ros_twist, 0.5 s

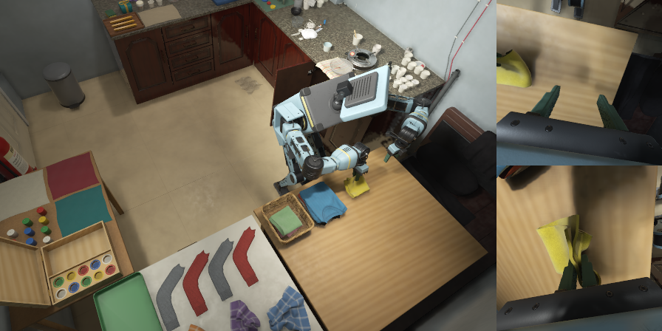R 468 -7 825, 25 1 -97, -97 -2 -25, 10. L 480 206 909, 0 1 -100, 1 100 1, 70. Base. Camera 1039 -1031 2361, -49 27 -83, 45 89 3

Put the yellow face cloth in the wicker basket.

right_twist: {linear: {x: 0.016, y: -0.002, z: 0.059}, angular: {x: -0.01, y: 0.02, z: 0.00}}
right_gripper: {position: 0.005}
left_twist: {linear: {x: 0.000, y: 0.000, z: 0.000}, angular: {x: 0.00, y: 0.00, z: 0.00}}
left_gripper: {position: 0.070}
cmd_vel: {linear: {x: 0.000, y: 0.000}, angular: {z: 0.000}}
